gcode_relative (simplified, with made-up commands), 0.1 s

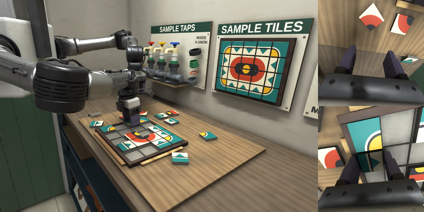R 472 -99 41, 12 7 -99, 57 -82 1, 54. L 475 66 124, 0 0 -100, -83 -56 0, 60. Base. Camera 556 -833 352, 4 95 -32, 100 -3 2

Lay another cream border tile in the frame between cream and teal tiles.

T1 G91 G1 X0.0 Y0.0 Z1.9
